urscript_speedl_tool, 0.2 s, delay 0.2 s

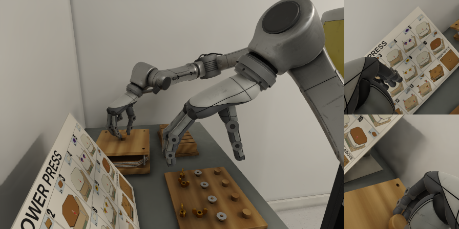R -177 333 736, 0 100 -3, -80 -2 -60, 21, tips 15 28 134, 25 64 135, 7 65 135, -11 46 60. L 63 197 356, 0 100 0, 100 0 5, 104, tips 9 10 133, 25 -112 135, 6 -113 135, -11 -113 131. Base. Camera 454, 1 33 94, 100 -2 0

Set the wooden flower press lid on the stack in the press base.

speedl(in_tool([-0.001, 0.000, 0.014, 0.00, 0.00, 0.00]), a=5) # right
rq_move(240) # right
set_thumb([0.000, 0.000, -0.005]) # right
set_index([0.000, 0.000, 0.000]) # right
set_middle([0.000, 0.000, 0.000]) # right
set_ring([0.000, 0.000, 0.000]) # right
speedl(in_tool([0.000, 0.000, 0.000, 0.00, 0.00, 0.00]), a=5) # left
rq_move(0) # left
set_thumb([0.000, 0.000, 0.000]) # left
set_index([0.000, 0.000, 0.000]) # left
set_middle([0.000, 0.000, 0.000]) # left
set_ring([0.000, 0.000, 0.000]) # left
set_base([0.000, 0.000, 0.00])
